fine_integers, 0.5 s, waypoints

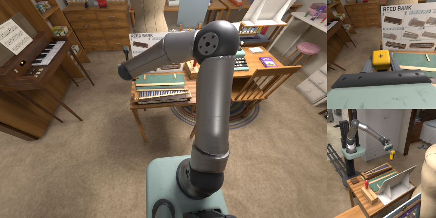R 634 280 1011, 87 10 -49, 12 -99 0, 42. Camera 3 143 1447, 57 -5 -82, -10 -100 0
63432,28045,101100,-26530,-1555,-15615,4173

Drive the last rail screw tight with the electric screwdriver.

63452,28029,100404,-26567,-1549,-15563,2456
